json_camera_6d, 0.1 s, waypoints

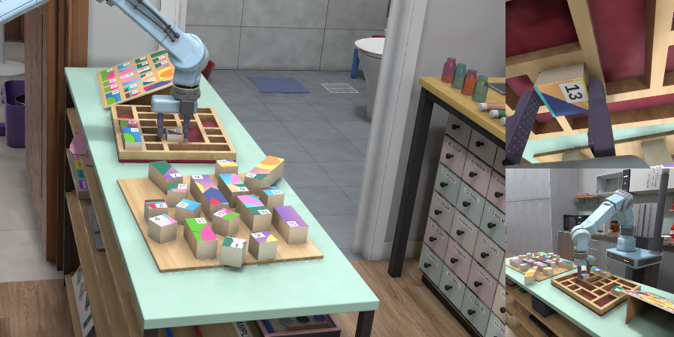R -168 -87 2023, -10 92 39, 97 1 22, 48. Base. Camera 763, 10 -92 -39
{"arm": {"position": [-0.168, -0.087, 2.023], "rotation": [-0.199, -0.403, 0.893, 0.975, 0.013, 0.223], "gripper": 0.048}, "base": [0.000, 0.000, 0.000]}

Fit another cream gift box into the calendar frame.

{"arm": {"position": [-0.168, -0.087, 2.023], "rotation": [-0.215, -0.402, 0.890, 0.971, 0.008, 0.238], "gripper": 0.048}, "base": [0.000, 0.000, 0.000]}
